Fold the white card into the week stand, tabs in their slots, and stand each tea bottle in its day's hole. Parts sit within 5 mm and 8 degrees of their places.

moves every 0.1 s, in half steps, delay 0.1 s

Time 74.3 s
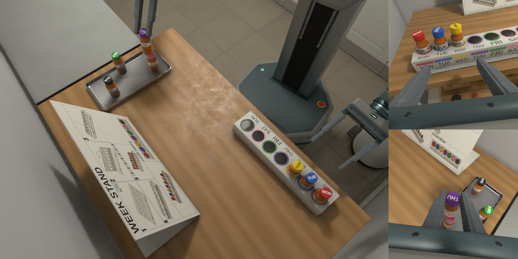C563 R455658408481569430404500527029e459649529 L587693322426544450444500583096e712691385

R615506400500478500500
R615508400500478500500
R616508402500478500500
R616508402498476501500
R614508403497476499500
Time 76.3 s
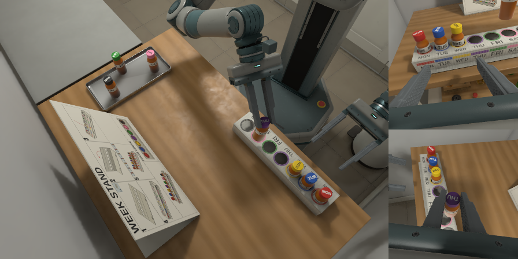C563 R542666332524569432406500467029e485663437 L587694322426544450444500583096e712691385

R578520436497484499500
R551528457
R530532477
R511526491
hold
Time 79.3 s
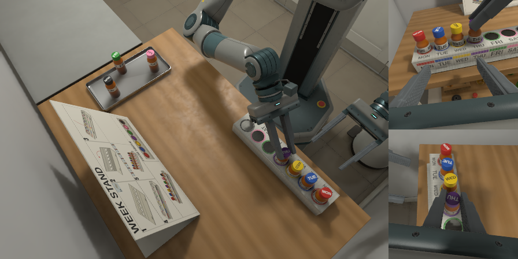C563 R557686319531569434409500458029e497671432 L587693322425544450444500583096e712691385

hold
hold
R501500502500500500510
hold
R501498502
hold
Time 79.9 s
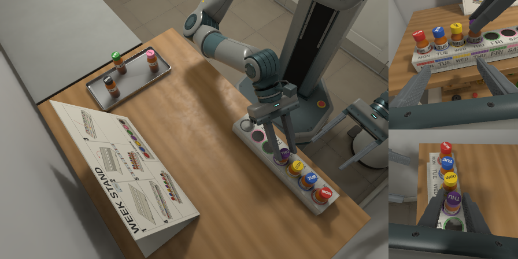C563 R557687319531569434409500458039e497672432 L587694322425544450444500583096e712691385

R500494504
R498480508
R494462513500500500503
R485440521
R472428531500502500500
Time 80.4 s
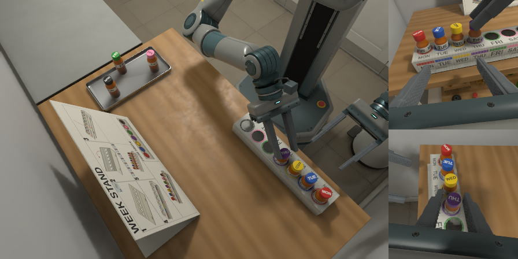C563 R556684320531569434409500458042e496671432 L587693322425544450444500583096e712691385

R446440549500508500500
R420460565500514500500
R396482579500518500500
R385494584500520500500
R381498586500520500500
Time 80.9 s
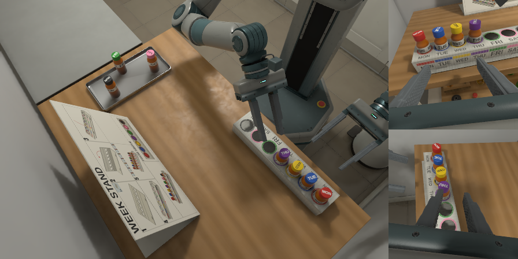C563 R543675331526569432406500465042e487667438 L587693322425544450444500583096e712691385

R381498586500522500500
R381500586500522500500
R381500586500522500500
R379500587500520500500
R381500588500520500500
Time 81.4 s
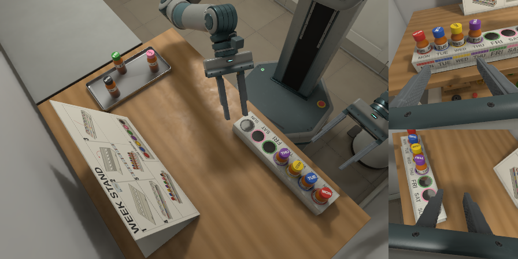C563 R517675349514569429402500480042e473669463 L587693322425544450444500583096e712691385

R381500588500522500500
R382500587500522500500
R381500586500522500500
R379500587500522500500
R379500587500522500500
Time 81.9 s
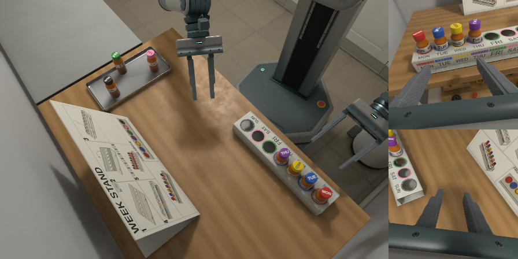C563 R496675364505568427400500493042e466668481 L587693322425544450444500583096e712691385

R381500588501520502500
R382500587501520502500
R382500587500522500500
R382500587500522500500
R381500588500522500500
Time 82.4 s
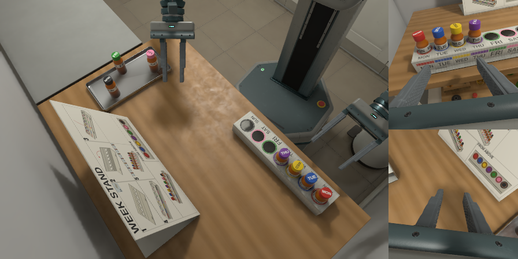C563 R470676382494568427400500509042e462663508 L587693322425544450444500583096e712691385

R381498588500522500500
R381498588500522500500
R381500588500522500500
R382500587501522502500e503450590
R382500587501522502500
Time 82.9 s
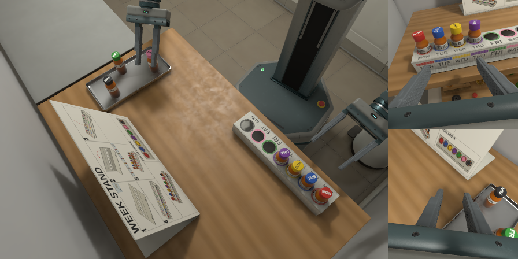C563 R446676399483569429403501524042e462655528 L587693322425544450444500583096e712691385

R386498585501520502500
R393498578500520500500
R405498571500518500500
R421498559498514501500
R439498546500512500500
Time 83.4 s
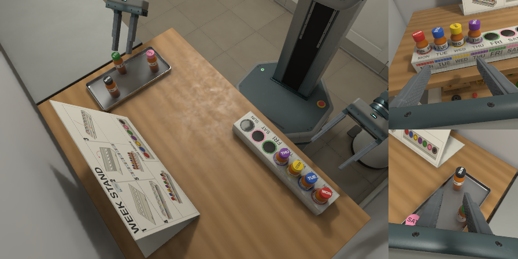C563 R425676414474569432407501536042e463646541 L587693322425544450444500583096e712691385

R462498530
hold
hold
R499498503
hold
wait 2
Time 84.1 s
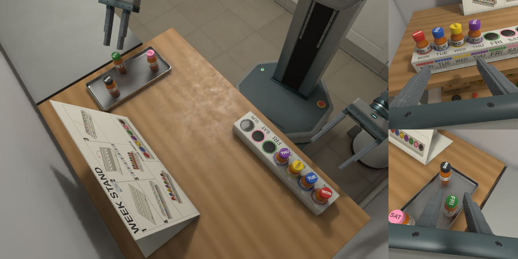C563 R420676418472569433408501539042e463644543 L587693322426544450444500583096e712691385

R503498501
R506498499
hold
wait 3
R501510497
R499524494
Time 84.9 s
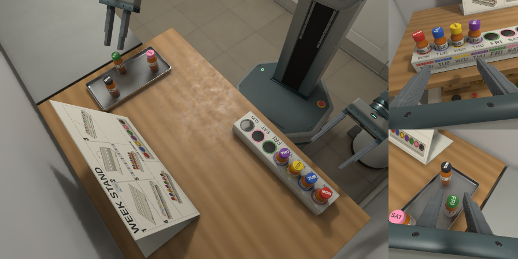C563 R421676418472569433408501539042e463644543 L587693322426544450444500583096e712691385

R498540489
R497544488
R497540488
R498534489
R500522496
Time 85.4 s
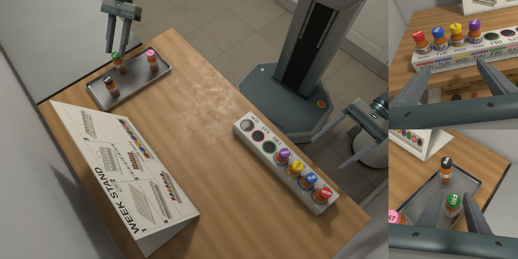C563 R420684415472569433408501539042e464649541 L587693322426544450444500583096e712691385

hold
hold
R503498501499500503470
hold
hold
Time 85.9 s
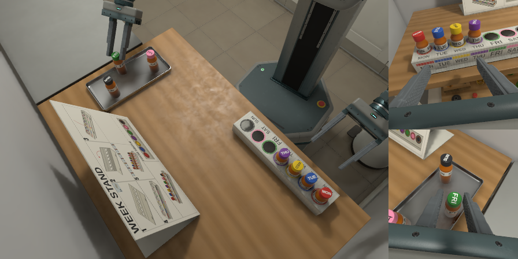C563 R420686415472568433408500539029e464650541 L587693322426544450444500583096e712691385

R500498500500500500500
R500494500
R501478502
R503456501
R504426502
